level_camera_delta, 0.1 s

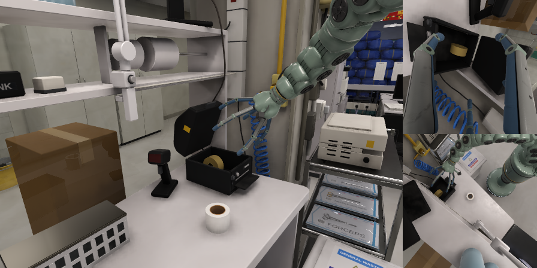R 121 256 841, -56 67 49, -2 -60 80, 182, tips 0 -101 191, 96 -31 191, 59 81 191, -59 81 191, -96 -31 191. Camera 1331, -1 31 95, 100 3 0

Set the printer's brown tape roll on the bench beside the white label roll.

R490514505499499498486t500513500i489504500m493491500r507491500l511504500
